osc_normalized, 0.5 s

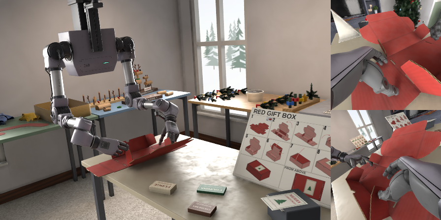R 455 -105 824, -33 75 -57, 92 40 0, 45, tips 14 17 124, 23 76 125, 5 77 126, -11 40 66, -27 38 59. L 488 135 778, -6 -47 -88, -97 25 -7, 79, tips 19 2 124, 24 -90 126, 5 -94 124, -12 -41 59, -27 -38 54. Base. Camera 1822 -835 1366, -78 58 -23, 61 79 -9

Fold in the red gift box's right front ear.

[-0.054, -0.054, 0.036, -0.010, -0.002, -0.005, 0.08, 0.008, 0.007, -0.002, 0.000, 0.000, 0.000, 0.000, 0.000, 0.000, 0.000, 0.000, 0.000, 0.000, 0.000, 0.000, 0.000, 0.000, 0.000, 0.000, 0.000, 0.000, -0.36, 0.000, 0.023, -0.002, -0.003, -0.006, 0.000, 0.000, -0.006, 0.000, 0.000, 0.003, 0.020, -0.001, 0.003, 0.012, 0.000, 0.000, 0.000]
